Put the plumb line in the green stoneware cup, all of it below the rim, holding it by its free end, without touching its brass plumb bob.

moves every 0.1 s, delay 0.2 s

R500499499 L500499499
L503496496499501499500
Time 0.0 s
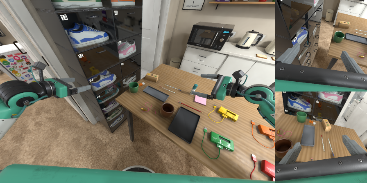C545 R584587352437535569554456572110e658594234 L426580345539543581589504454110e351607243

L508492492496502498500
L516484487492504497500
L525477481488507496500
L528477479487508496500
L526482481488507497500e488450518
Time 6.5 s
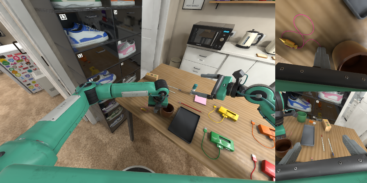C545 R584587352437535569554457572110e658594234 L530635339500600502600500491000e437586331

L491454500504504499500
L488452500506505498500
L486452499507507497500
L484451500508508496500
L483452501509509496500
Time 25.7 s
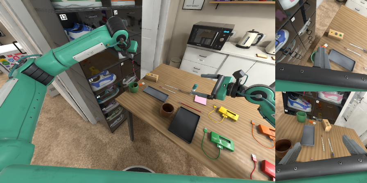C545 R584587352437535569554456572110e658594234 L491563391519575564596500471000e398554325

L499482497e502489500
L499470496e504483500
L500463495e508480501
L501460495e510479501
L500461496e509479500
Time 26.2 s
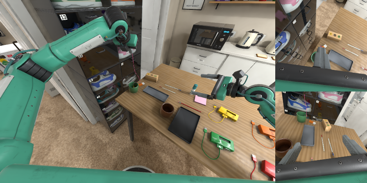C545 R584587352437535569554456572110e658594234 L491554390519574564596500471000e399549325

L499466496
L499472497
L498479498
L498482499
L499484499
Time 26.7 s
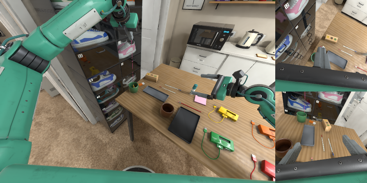C545 R584587352437535569554456572110e658594234 L491536389519575564596500471000e403539325

L499485499
L499487499
L498489499
L498493499
L498495499
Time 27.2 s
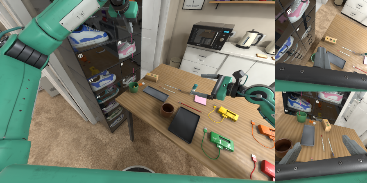C545 R584587352437535569554456572110e658594234 L491529389519575564596500471000e405534324

hold
L499498498
hold
hold
hold
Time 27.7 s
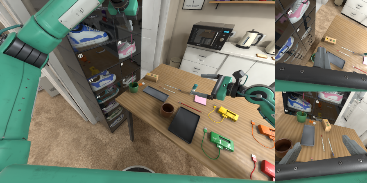C545 R584587352437535569554456572110e658594234 L491527389519575564596500471000e405533324

hold
hold
hold
L501500498
L503501498
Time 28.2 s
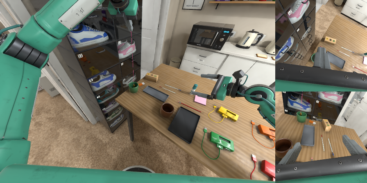C545 R584587352437535569554456572110e658594234 L491527389519575564596500471000e405533324

L503502500
L500502503
L498502503
L496502501
L495507495
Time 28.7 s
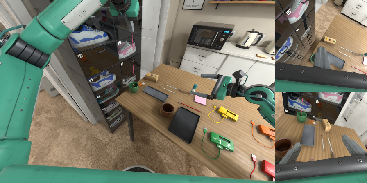C545 R584587352437535569554456572110e658594234 L492528390519575564596500471000e406533325

L495513491
L496517492
L498518494
L499518495
L498518496
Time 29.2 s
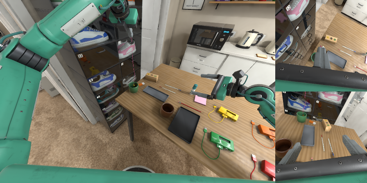C545 R584587352437535569554456572110e658594234 L491535388519574564596500471000e403537325

L497517496
L497517496
L498518497
L498518498
L498518499
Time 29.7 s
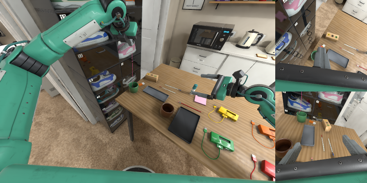C545 R584587352437535569554456572110e658594234 L491545386519574564596500471000e400543324

L498518499
L499518499
L499518498
L499516499
L499515500
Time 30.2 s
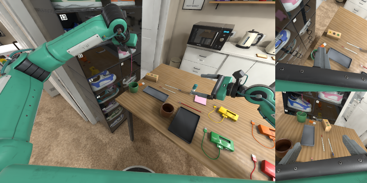C545 R584587352437535569554456572110e658594234 L490555386519574564596500471000e398548324

L499512501
L499508501
hold
L499500499
hold
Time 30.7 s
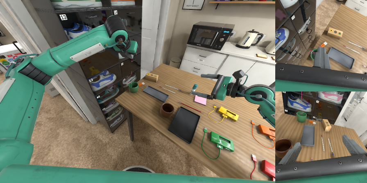C545 R584587352437535569554456572110e658594234 L491562387519575564596500471000e397553324

hold
hold
hold
hold
hold
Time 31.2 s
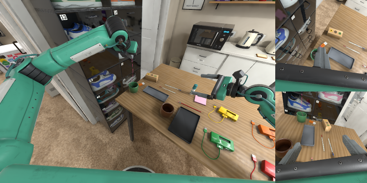C545 R584587352437535569554456572110e658594234 L491562387519575564596500471000e397553324

hold
hold
hold
hold
hold
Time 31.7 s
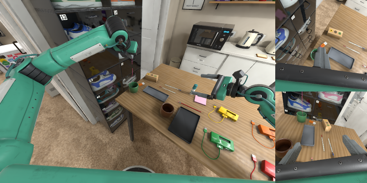C545 R584587352437535569554456572110e658594234 L491562387519575564596500471000e397553324

hold
hold
hold
hold
hold
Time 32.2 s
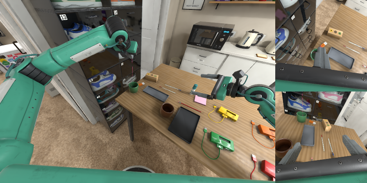C545 R584587352437535569554456572110e658594234 L491562387519575564596500471000e397553324

hold
hold
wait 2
L498504501
L497509504
L496514507
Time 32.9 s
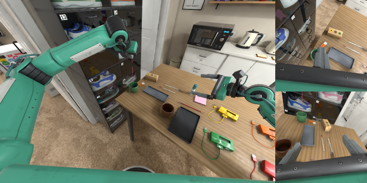C545 R584587352437535569554456572110e658594234 L491562387519575564596500471000e397553324

L496517508499500500500
L496520509
L496520509499500500500
L497519505499500501500
L498519500499500501500
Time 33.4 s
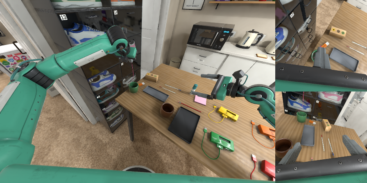C545 R584587352437535569554456572110e658594234 L489572392519575563596500471000e396557324

L499519498498500500500
L499519498498500500500
L499519499498500500500e500507500
L499519499498500501500e500505500
L499519498498500501500
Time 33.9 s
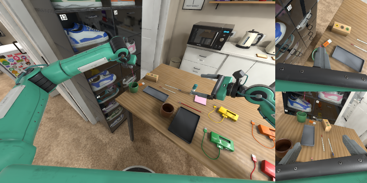C545 R584587352437535569554456572110e658594234 L489583393518578560596500471000e396563324

L499519498
L499519499498500500500
L499519499497500501500
L499519498
L499520498498500500500
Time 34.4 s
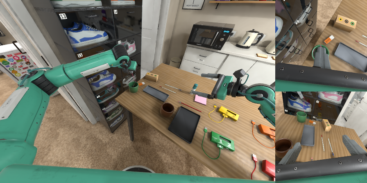C545 R584586352437535569554456572110e658593234 L489593393517580557596500471000e395566324

L498520499498500500500
L498519499498500501500
L499519499498501501500
L500519499
L501519499499500500500
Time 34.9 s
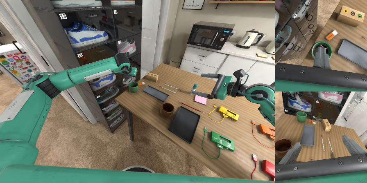C545 R584586352437535569554456572110e658594234 L489605393516583554596500471000e396571324

L502520499498499500500
L503519499
L503519500499500501500
L502519500
L502518499
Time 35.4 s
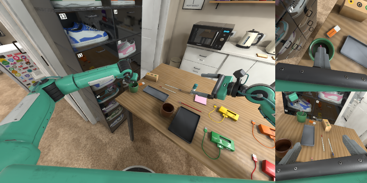C545 R584586352437535569554456572110e658593234 L490616393516584551596500471000e398576324

L500514499
L499508499
hold
L499500499
hold
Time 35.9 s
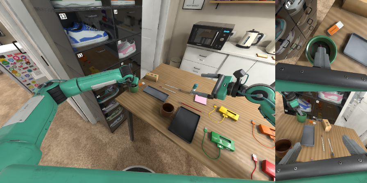C545 R584586352437535569554456572110e658593234 L491624393515585551596500471000e399580324

hold
L500504500
L500508501499500500514
L500506501
Le501498500
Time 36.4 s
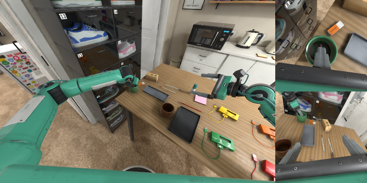C545 R584586352437535569554456572110e658593234 L491625394515585551596500471000e399581324

hold
L498497499
L498491498
L499481498501500499521
L498471497
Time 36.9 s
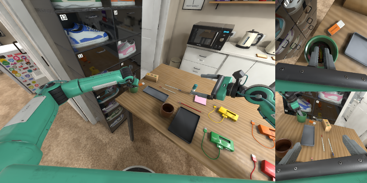C545 R584587352437535569554456572110e658594234 L491627394515585550596500471014e400582324

L498463495500500500539
L497458493
L497458492500500500539
L496462490
L496468489500500500524
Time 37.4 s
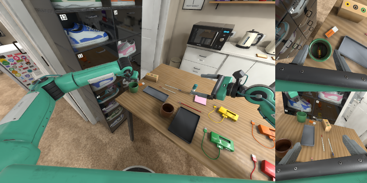C545 R584587352437535569554456572110e658594234 L491608392516585551596500471076e398575324

L496477490
L496486492
L498493496e499494500
L499497498
L499499499
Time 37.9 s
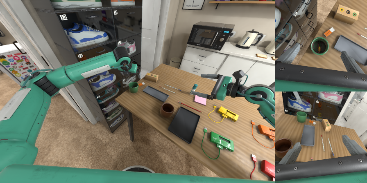C545 R584587352437535569554456572110e658594234 L489596387516585551596500471110e396568324

hold
hold
hold
hold
hold
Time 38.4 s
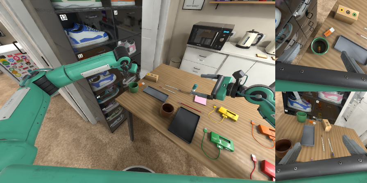C545 R584587352437535569554456572110e658594234 L489596387515585551596500471110e396567324

hold
hold
hold
hold
hold
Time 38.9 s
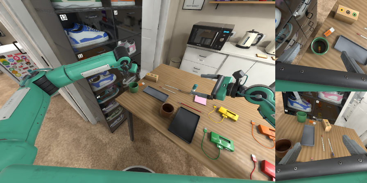C545 R584587352437535569554456572110e658594234 L489596387515585551596500471110e396567324

done
